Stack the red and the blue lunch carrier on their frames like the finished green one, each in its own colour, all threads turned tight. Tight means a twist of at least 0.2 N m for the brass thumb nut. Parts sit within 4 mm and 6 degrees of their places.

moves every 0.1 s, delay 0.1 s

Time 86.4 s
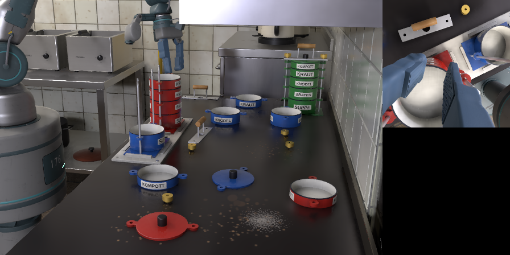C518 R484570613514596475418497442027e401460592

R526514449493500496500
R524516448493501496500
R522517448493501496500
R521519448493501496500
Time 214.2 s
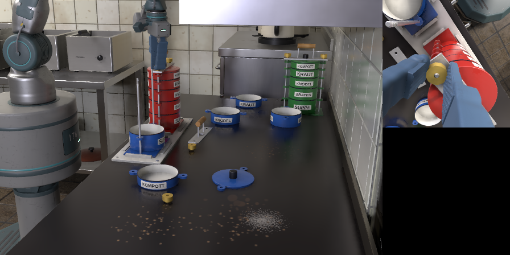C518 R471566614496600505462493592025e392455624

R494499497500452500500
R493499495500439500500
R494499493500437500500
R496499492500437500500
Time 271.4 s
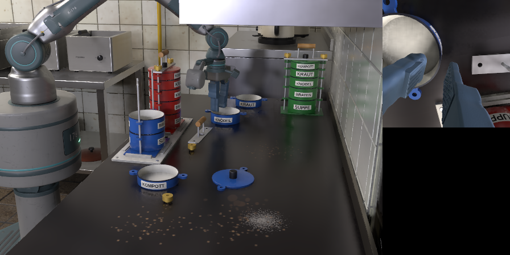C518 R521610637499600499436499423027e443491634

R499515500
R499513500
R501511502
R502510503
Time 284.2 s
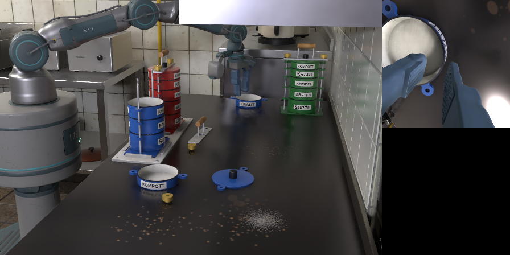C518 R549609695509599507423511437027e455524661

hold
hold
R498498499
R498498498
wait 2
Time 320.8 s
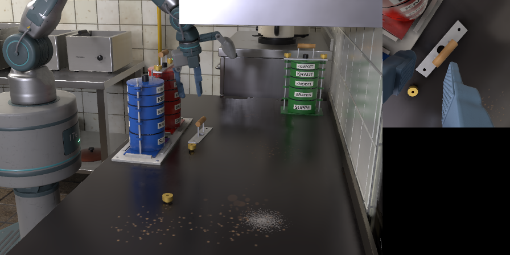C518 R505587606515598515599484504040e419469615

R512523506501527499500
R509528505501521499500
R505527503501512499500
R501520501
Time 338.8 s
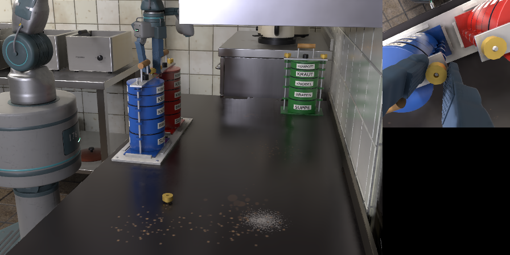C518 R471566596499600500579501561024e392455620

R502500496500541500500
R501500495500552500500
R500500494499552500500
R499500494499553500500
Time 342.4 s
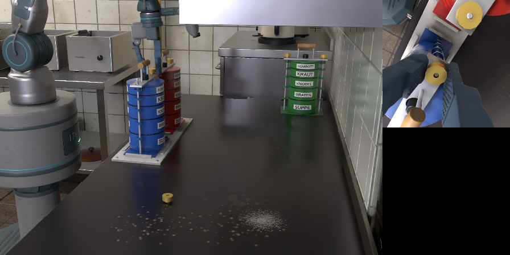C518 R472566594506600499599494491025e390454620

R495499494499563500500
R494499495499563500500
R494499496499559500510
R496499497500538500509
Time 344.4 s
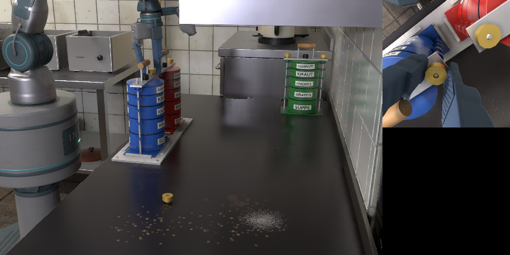C518 R472566595505600502594494534025e390454620

R499498494499562500500
R497498494499562500500
R496498494499562500500
R494498495499562500500
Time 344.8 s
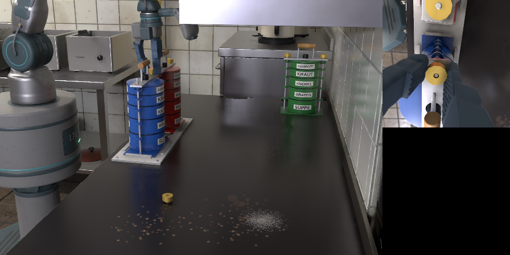C518 R472566593505600497591494459024e390454620

R494498496499559500510
R496498497499538500509
R499498498499511500500
R502498501499477500500
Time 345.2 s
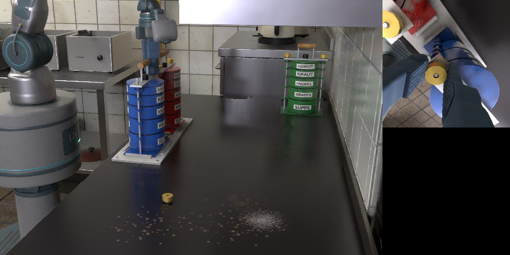C518 R470566591502600493536493407031e390455620

R504499504500452500500
R505499506500440500500
R504499507500438500500
R502499508500437500500
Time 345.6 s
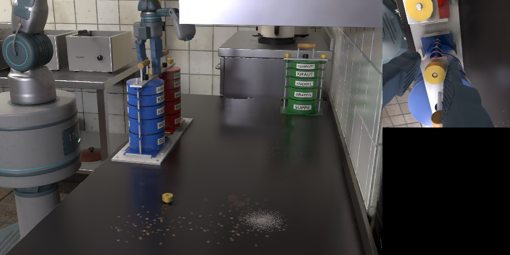C518 R472566592505600496585494448034e390455620

R500499508501437500500
R498499508501438500500
R496499507501442499484
R496499505500462499500
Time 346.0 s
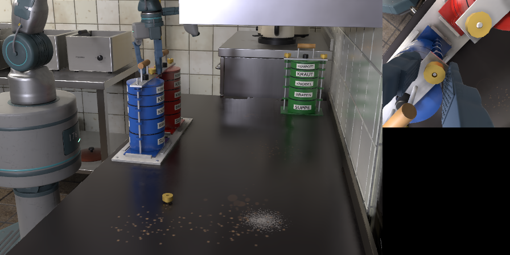C518 R472566595505600502594494533034e390455620

R497499501500485500500
hold
R500498500501504500500
R501498498500525500500
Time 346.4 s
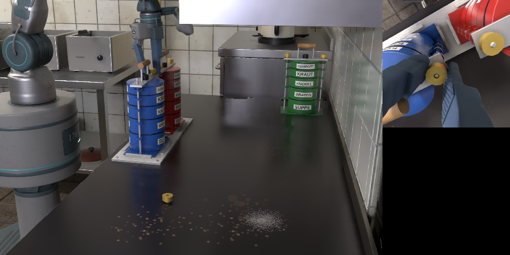C518 R471566596505600503584494554023e390454620

R502498495500548500490
R501498494500560499500
R499498493499562499500
R498498494499562500500
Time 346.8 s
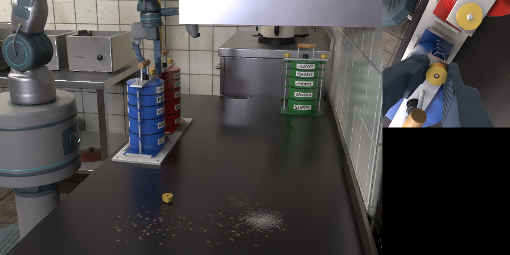C518 R472566594506600500599494491023e390454620

R496498494499562500500
R495498495499563500500
R494498496499559500510
R496498497499538500500
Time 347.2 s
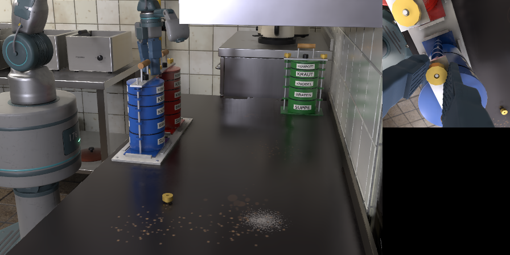C518 R470566591503600494555494417023e390454620

R498498498499511500500
R502498500499477500500
R504499503500452500500
R505499506500440500500
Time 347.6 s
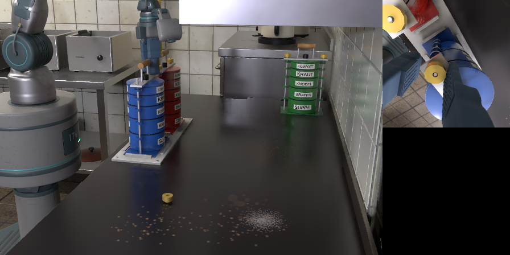C518 R471566591503600494555493417033e390455620

R504499507500438500500
R502499509500437500500
R500499508500437500500
R497499508501437500500
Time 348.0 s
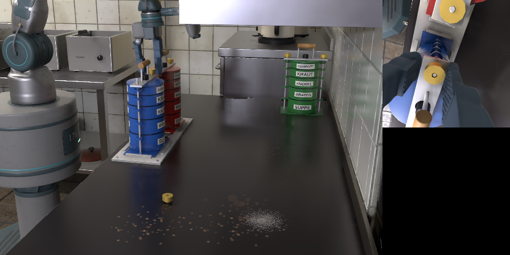C518 R472566594506600498599494490033e390455620

R496499507501442500485
R496499504501463500500
R498499502500485500500
hold
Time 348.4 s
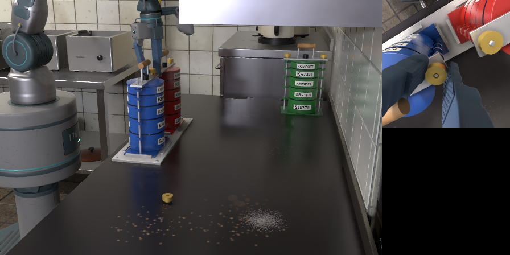C518 R471566596505600503584494554024e390454620

R500498500500504499500
R501498498501525499500
R501498496500548500490
R501498494500560500500
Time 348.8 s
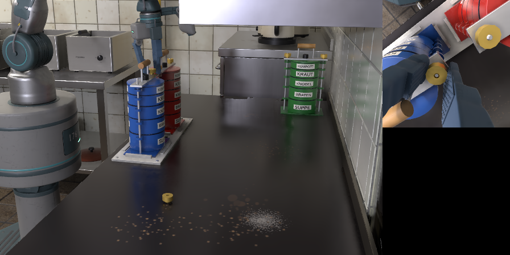C518 R471566595506600502594494534023e390454620

R499498494499562499500
R498498494499563499500
R496498494500563500500
R495498495500562500500
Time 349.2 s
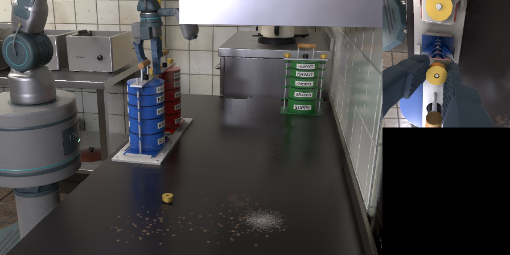C518 R471566592505600496586494449023e390454620

R494498496499558500510
R496498497499538500500
R498498498
hold
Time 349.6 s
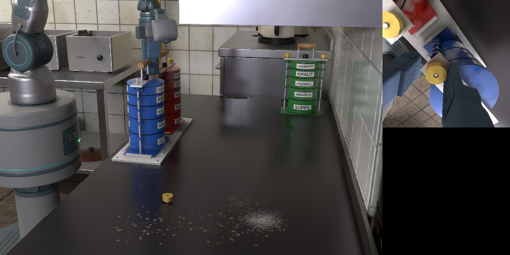C518 R470566591502600493535493407033e390454620

hold
hold
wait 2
R502499502500476500500
R504499504500451500500
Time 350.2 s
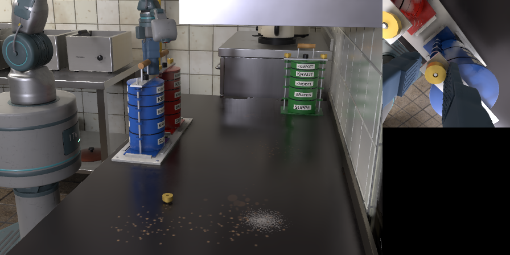C518 R470566591502600493536493407033e390455620

R505499505500438500500
R504499506500438500500
R502499508500438499500
R500499509501437499500
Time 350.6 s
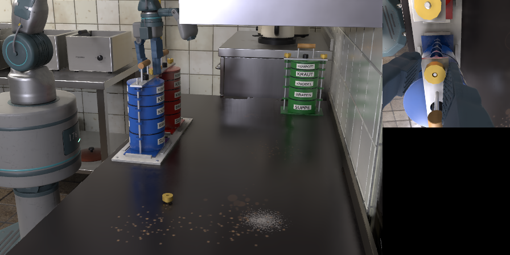C518 R472566592505600496591494458033e390455620

R497499508501437500500
R496499506500442500485
R497499504500462500500
hold
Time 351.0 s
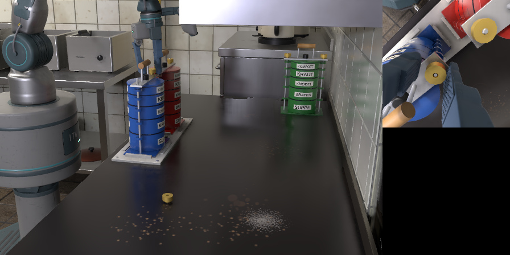C518 R472566595506600502590494542031e390454620

hold
R500498500500505500500
R501498498500525500500
R501498496500548500490
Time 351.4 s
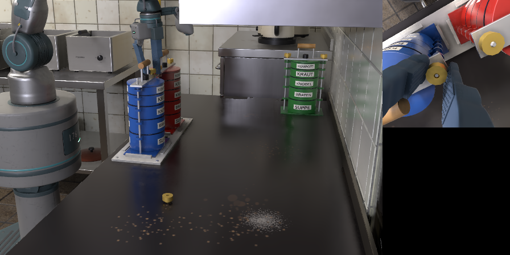C518 R471566596505600503585494553023e390455620

R501498494500560499500
R499498494500562499500
R498498494499562499500
R496498494499562500500
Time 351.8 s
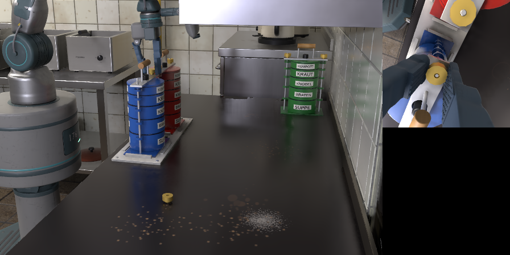C518 R472566593506600499598494480023e390454620

R495498495499562500500
R494498496499559500510
R496498497500538500500
R499498498500511500500
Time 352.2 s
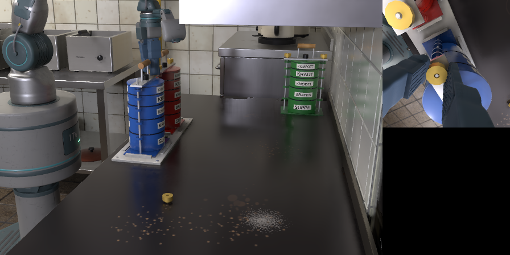C518 R470566591502600494548493412023e390455620

R502499501499478500500
R504499504499452500500
R504499506500439500500
R504499507500437500500
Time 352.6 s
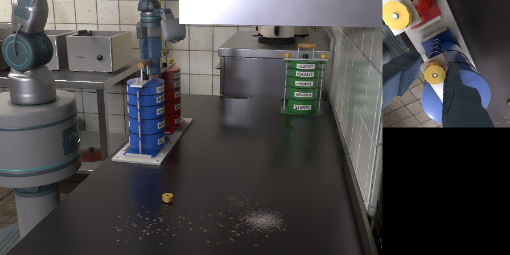C518 R471566591503600494564493423033e390455620

R502499508500438500500
R500499508501438500500
R498499508501438500500
R496499506501441500485
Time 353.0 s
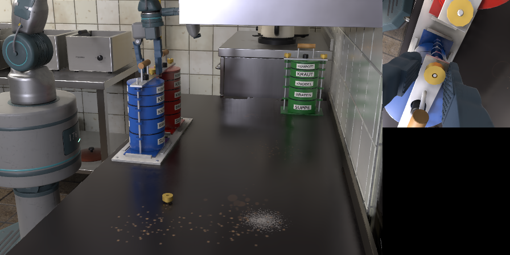C518 R472566594506600499600494501033e390455620

R496499505500462500500
R497499502500485500500
hold
R500499500501505500500
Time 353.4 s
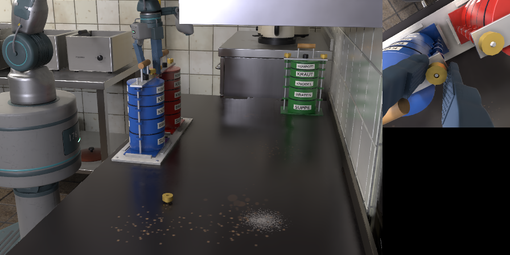C518 R471566596505600503584494554024e390454620

R501498498500525500500
R502498496500548499492
R501498494500560499500
R500498494500562499500
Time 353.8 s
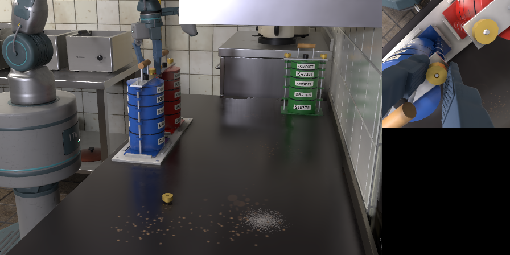C518 R472566595505600501597494524023e390454620

R498498494499562499500
R496498494499563500500
R495498495499563500500
R494498496499558500510
